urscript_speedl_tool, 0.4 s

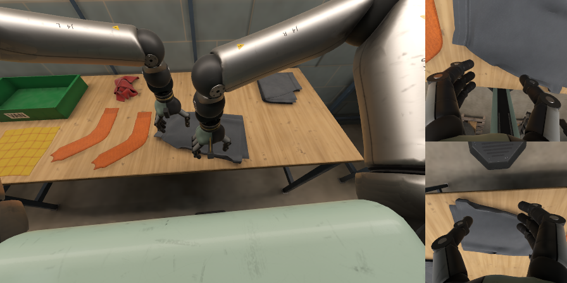R -5 468 266, 1 100 0, -100 1 -10, 83, tips 0 -53 145, 23 47 146, 0 47 147, -23 47 147. L -161 470 387, -1 100 0, 100 1 10, 83, tips 0 53 145, 23 -47 147, 0 -47 146, -23 -47 146. Base. Head -5 57. Camera 620, 0 84 54, 100 0 0

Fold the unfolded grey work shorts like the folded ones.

speedl(in_tool([0.010, 0.015, -0.006, 0.00, 0.00, 0.15]), a=5) # right
rq_move(106) # right
set_thumb([0.000, 0.010, 0.000]) # right
set_index([0.000, -0.007, 0.000]) # right
set_middle([0.000, -0.007, 0.000]) # right
set_ring([0.000, -0.008, 0.000]) # right
speedl(in_tool([0.001, -0.001, -0.006, 0.00, 0.00, 0.13]), a=5) # left
rq_move(107) # left
set_thumb([0.000, -0.010, 0.000]) # left
set_index([0.000, 0.006, 0.000]) # left
set_middle([0.000, 0.006, 0.000]) # left
set_ring([0.000, 0.007, 0.000]) # left
set_base([0.000, 0.000, 0.000])
set_head([0.00, 0.00])
